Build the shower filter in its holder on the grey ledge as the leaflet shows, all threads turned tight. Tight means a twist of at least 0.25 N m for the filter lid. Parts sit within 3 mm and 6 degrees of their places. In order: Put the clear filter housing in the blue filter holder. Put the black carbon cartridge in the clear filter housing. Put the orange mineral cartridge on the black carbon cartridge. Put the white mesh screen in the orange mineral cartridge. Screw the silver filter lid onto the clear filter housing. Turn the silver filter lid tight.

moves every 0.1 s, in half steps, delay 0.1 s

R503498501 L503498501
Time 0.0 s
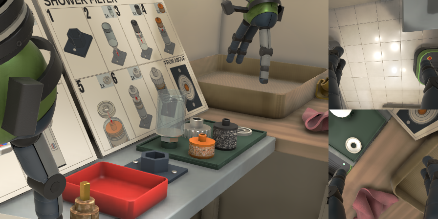C515 R547550533488599506472490596126t500425646i512574647m488574647e613479489 L470550330483599499565512575126t500575645i512426647m488426647e550483346

B504500500
B514500500
B524500500
B528500499
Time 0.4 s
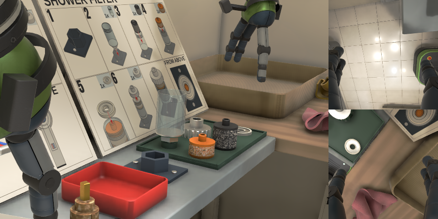C515 R545549534488599507472490595126t500425646i512574647m488574647e611479490 L468550332483598499565512575126t500575645i512426647m488426647e548483347

B522500499
B511500500
hold
hold
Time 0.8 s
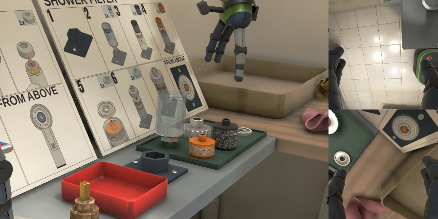C515 R536551540489599506472491596126t500425646i512574647m488574647e603479495 L459551338484599499565512575126t500575645i512426647m488426647e540483352

hold
hold
hold
hold
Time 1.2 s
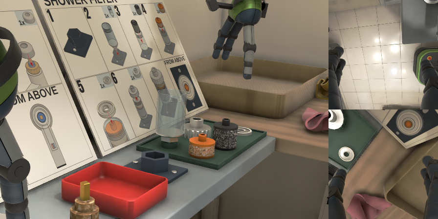C515 R540549538488599507472490596126t500425646i512574647m488574647e604480494 L462550335483598499565512575126t500575645i512426647m488426647e541483352

hold
hold
hold
hold
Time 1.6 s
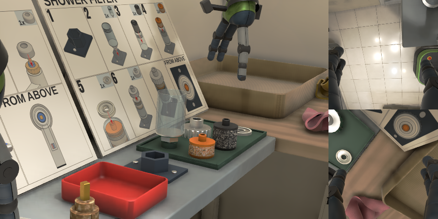C515 R538550539488599506472491596126t500425646i512574647m488574647e603479495 L460550337483599499565512575126t500575645i512426647m488426647e540483352

hold
R501498497t500501500i500499500m500499500
R494488483501506504500t500509500i500491500m500491500
R487476461501514509500t500512500i500488500m500488500
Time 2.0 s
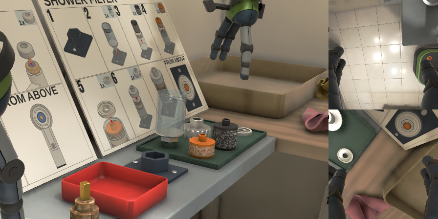C515 R539549539488599507472490596126t500426646i512573647m488573647e603479494 L461550336483599499565512575126t500575645i512426647m488426647e541483352

R483464437502524513500t500511500i500489500m500489500
R482458421502530518500t500510499i500490499m500490499
R483460415501534521500t500511500i500489500m500489500
R484468420501536523500t500511500i500489500m500489500
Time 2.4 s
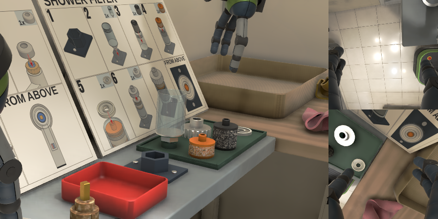C515 R535544528481598510487487598099t500441646i512557647m488557647e609485487 L461550336483599499565512575126t500575645i512426647m488426647e541483352

R484476424501538523500t500501500i500499500m500499500
R485482429499538524500t500507500i500495500m500495500
R486484431501536523500t500503500i500497500m500497500
R486486431501536523500t500504500i500496500m500496500
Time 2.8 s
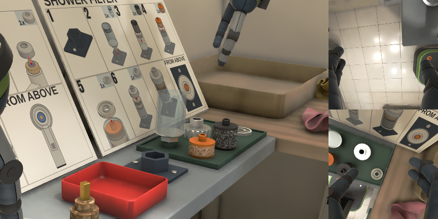C515 R531539515471594516511486598084t500449646i512550647m488550647e619490475 L461550336483599499565512575126t500575645i512426647m488426647e540483352

R487490429501536523500t500504500i500497500m500497500
R489492428501538523500t500515499i500489500m500489500
R489494428502536525500t500503500i500497500m500497500
R488496427502536525500t500497500i500501500m500501500
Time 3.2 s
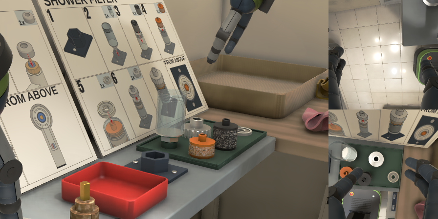C515 R528538503464590525535488593067t500459646i512543647m488543647e629493466 L461550336483599499565512575126t500575645i512426647m488426647e540483352

R489496424502536525500
R486496421501538523500
R485496414501536523500
R480500410503536522500
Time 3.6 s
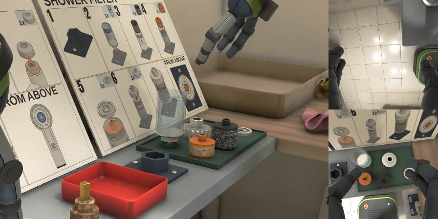C515 R525537489459584535556493582075t500453646i512546647m488546647e640494460 L461550336483599499565512575126t500575645i512426647m488426647e540483352

R472514420501530521500
R465530439501522516500
R464540471499512510500
R471540495
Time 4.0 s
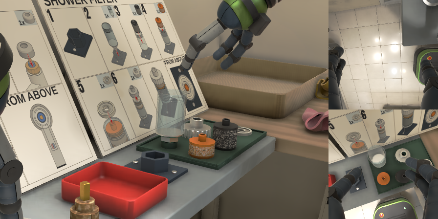C515 R519540477457579543570499571076t500453646i512546647m488546647e643494460 L461550336483599499565512575126t500575645i512426647m488426647e540483352

R484528508
hold
hold
hold
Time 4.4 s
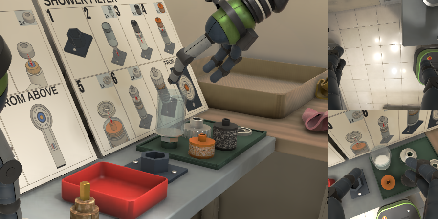C515 R516545477457579544571500570076t500453646i512546647m488546647e639494460 L461550336483599499565512575126t500575645i512426647m488426647e540483352

hold
hold
hold
R503498501
hold
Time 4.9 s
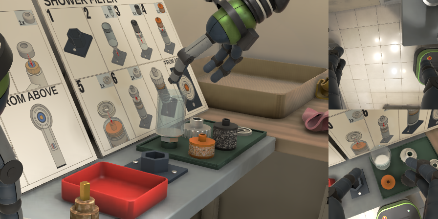C515 R516545477457579544571500571076t500453646i512546647m488546647e639494460 L461550336483599499565512575126t500575645i512426647m488426647e540483352

hold
R496514505
R486530511
R476546518
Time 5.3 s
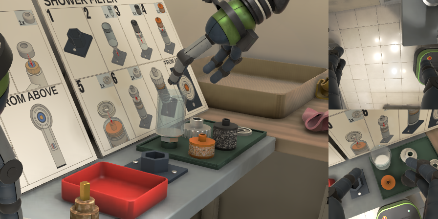C515 R516546478457579544571500571076t500453646i512546647m488546647e639494460 L461550336483599499565512575126t500575645i512426647m488426647e540483352

R471552521
R473552525
R478544524
R484534520
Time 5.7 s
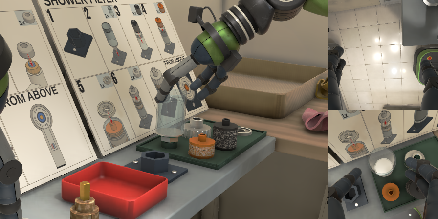C515 R511555481457579544571500571076t500453646i512546647m488546647e633494461 L461550336483599499565512575126t500575645i512426647m488426647e540483352

R490524514
R494514509
hold
hold
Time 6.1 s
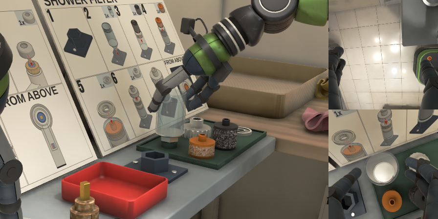C515 R508559484457579544571500571076t500453646i512546647m488546647e629493462 L461550336483599499565512575126t500575645i512426647m488426647e540483352

hold
Rt500504500i500496500m500496500
hold
Rt500505500i500495500m500495500
Rt500505500i500495500m500495500
Rt500505500i500495500m500495500
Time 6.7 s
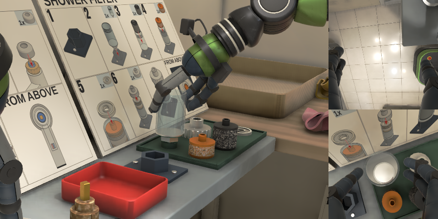C515 R508559484457579544571500571068t500457646i512542647m488542647e628493462 L461550336483599499565512575126t500575645i512426647m488426647e540483352

Rt500505500i500495500m500495500
Rt500505500i500495500m500495500
Rt500505500i500495500m500495500
Rt500505500i500495500m500495500
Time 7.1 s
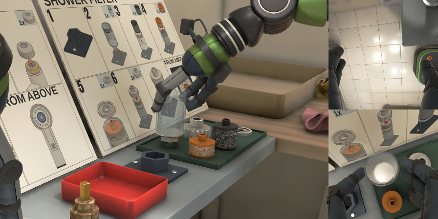C515 R508559484457579544571500571057t500463646i512537647m488537647e628493462 L461550336483599499565512575126t500575645i512426647m488426647e540483352

Rt500505500i500495500m500495500
Rt500505500i500494500m500494500
Rt500501500i500499500m500494500
Rt500504499i500497499m500497499
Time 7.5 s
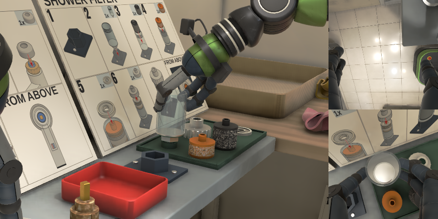C515 R508559484457579544571500571047t500467646i512532647m488532647e628493462 L461550336483599499565512575126t500575645i512426647m488426647e540483352

Rt500511497i500493498m500494498
Rt500517495i500488497m500489497
R503498501t500518495i500487497m500487497
R503494501i500486497
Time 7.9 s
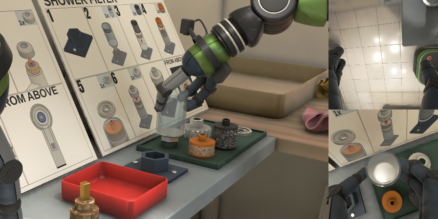C515 R508559484457579544571500571045t500469645i512531647m488531647e628493462 L461550336483599499565512575126t500575645i512426647m488426647e540483352

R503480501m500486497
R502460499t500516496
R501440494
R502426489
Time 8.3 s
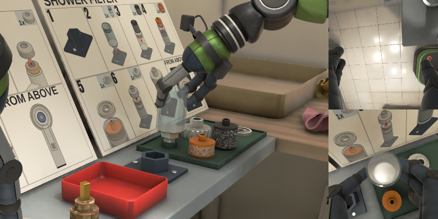C515 R508557484457579544571500571044t500469645i512531647m488531647e629494462 L461550336483599499565512575126t500575645i512426647m488426647e540483352

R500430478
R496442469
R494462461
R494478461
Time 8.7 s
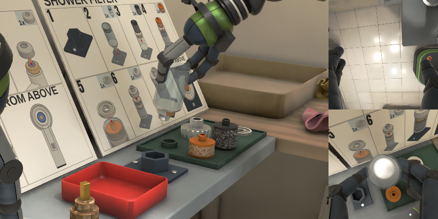C515 R508545480457579543571500571044t500469645i512531647m488531647e631494461 L461550336483599499565512575126t500575645i512426647m488426647e540483352

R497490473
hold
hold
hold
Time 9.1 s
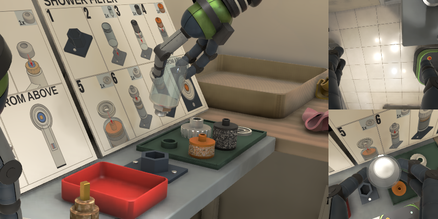C515 R506543475457579544571500571044t500469645i512531647m488531647e630494460 L461550336483599499565512575126t500575645i512426647m488426647e540483352

R498498487499500498500t500519495i500485496m500484496
R493498471495500496500t500521494i500483496m500483496
R489498454491500489500
R488498446487500484500m500482496
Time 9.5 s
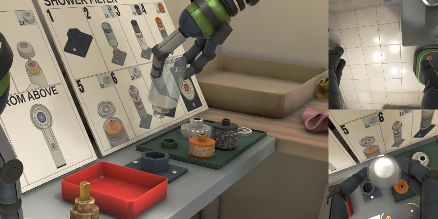C515 R505543472458580542571500571044t500470645i512530647m488531647e629493460 L461550336483599499565512575126t500575645i512426647m488426647e540483352

R485500440485500481500m500482495
R485502440485500481500
R487508447485500484500
R489514454486500485500
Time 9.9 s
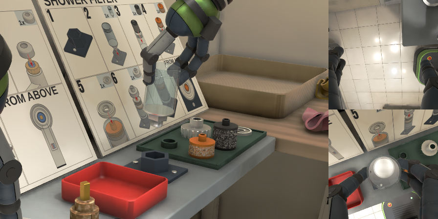C515 R503544462467588535571498571043t500470645i512530647m488530646e621492459 L461550336483599499565512575126t500575645i512426647m488426647e540483352

R494520466491500489500
R496524476
R501526487
R501522494
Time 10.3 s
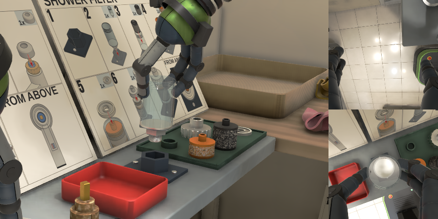C515 R501548456472591531571497571043t500470645i512530647m488530646e616491458 L461550336483599499565512575126t500575645i512426647m488426647e541483352

R502514499
hold
hold
hold
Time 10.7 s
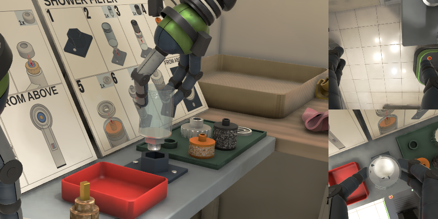C515 R501550455472591531571498571043t500470645i512530647m488530646e615491458 L461550336483599499565512575126t500575645i512426647m488426647e541483352

R504504502497500499500
R504512502496500498500
R504522502
R504526502
R503526501
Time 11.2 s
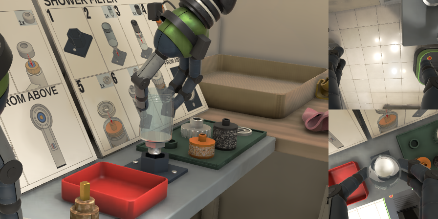C515 R501552456473592529571498571043t500470645i512530647m488530646e614490458 L461550336483599499565512575126t500575645i512426647m488426647e541483352

R504522499
R504518499
R504514499
R503508501
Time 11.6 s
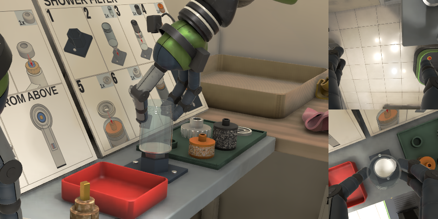C515 R501557456473592529571498571043t500470645i512530647m488530646e614490458 L461550336483599499565512575126t500575645i512426647m488426647e541483352

hold
hold
hold
R503498501t500515496i500486497m500487497
Rt500504502i500499502m500499502
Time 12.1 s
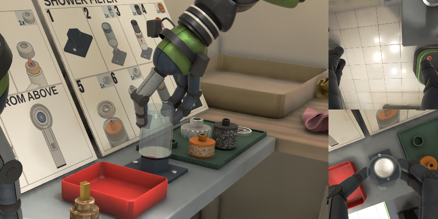C515 R501558456473592529571498571043t500470645i512530647m488530646e614490458 L461550336483599499565512575126t500575645i512426647m488426647e541483352

Rt500484505i500516504m500516504
Rt500463502i500534502m500534502
Rt500459498i500539498m500539498
hold
